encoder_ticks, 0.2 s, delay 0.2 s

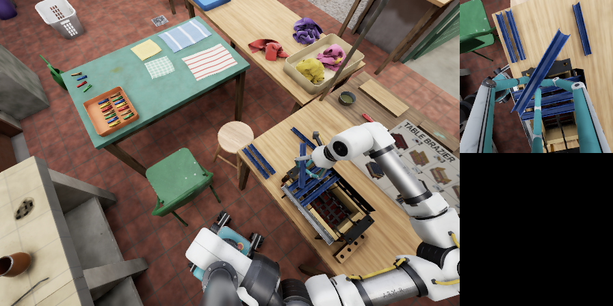R joints 114 44 -94 103 -74 88 -52, 500 -92 207, 5 12 -99, 37 -92 -10, 23, tips 0 -23 199, 11 10 197, -11 10 197. Torso joints 292. Base. Camera 102 25 974, 34 22 -91, 53 -85 -1
3341,2547,974,3218,1205,3047,1451,23,0,-23,199,11,10,197,-11,10,197,292,0,0,2048

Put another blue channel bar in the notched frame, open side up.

3401,2751,945,3393,1145,3068,1793,8,0,-10,196,9,0,195,-8,-2,195,291,0,0,2048
